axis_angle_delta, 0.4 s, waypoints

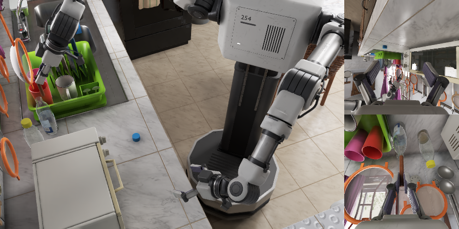R 588 -641 275, 37 -43 -82, 76 65 0, 9. L 668 -78 111, -13 -84 -53, 99 -16 0, 96. Camera 1159 99 997, -61 -27 -74, -40 92 0

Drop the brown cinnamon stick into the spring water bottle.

right position: 0.5 -0.2 0.0; rotation: 0.00 0.01 -1.00 12.7; gripper: 0.7
left position: 0.0 0.0 0.0
